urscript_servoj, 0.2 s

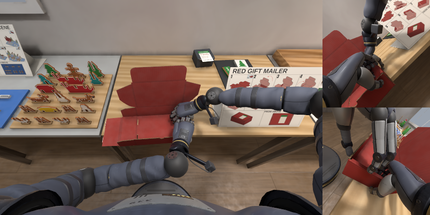R joints 75 42 -111 93 -61 32 113, 459 -101 827, 0 7 -100, -2 100 7, 47, tips 15 17 124, 21 78 125, 4 80 125, -12 77 122, -28 79 109. L joints 17 8 -77 114 -35 -79 61, 378 -113 886, 40 -13 -91, -86 28 -42, 51, tips 15 -14 124, 21 -81 125, 4 -80 125, -12 -81 121, -27 -83 109. Torso joints 748. Base. Head 0 56. Camera 122 0 1448, 57 0 -82, 0 -100 0
servoj([1.3081, 0.7320, -1.9453, 1.6252, -1.0564, 0.5535, 1.9790]) # right
rq_move(130) # right
set_thumb([0.015, 0.017, 0.124]) # right
set_index([0.021, 0.078, 0.125]) # right
set_middle([0.004, 0.080, 0.125]) # right
set_ring([-0.012, 0.077, 0.122]) # right
set_little([-0.028, 0.079, 0.109]) # right
servoj([0.3046, 0.1436, -1.3488, 1.9916, -0.6097, -1.3712, 1.0706]) # left
rq_move(120) # left
set_thumb([0.015, -0.014, 0.124]) # left
set_index([0.021, -0.081, 0.125]) # left
set_middle([0.004, -0.080, 0.125]) # left
set_ring([-0.012, -0.081, 0.121]) # left
set_little([-0.027, -0.083, 0.109]) # left
set_torso([0.748])
set_base([0.000, 0.000, 0.0000])
set_head([0.0001, 0.9687])

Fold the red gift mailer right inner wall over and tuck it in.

servoj([1.3185, 0.7285, -1.9569, 1.6230, -1.0669, 0.5625, 1.9865]) # right
rq_move(139) # right
set_thumb([0.015, 0.021, 0.124]) # right
set_middle([0.004, 0.080, 0.126]) # right
set_ring([-0.012, 0.077, 0.121]) # right
set_little([-0.028, 0.074, 0.109]) # right
servoj([0.2996, 0.1555, -1.3531, 1.9814, -0.6134, -1.3480, 1.0821]) # left
set_thumb([0.014, -0.014, 0.124]) # left
set_middle([0.004, -0.081, 0.125]) # left
set_base([0.000, 0.000, 0.0003])
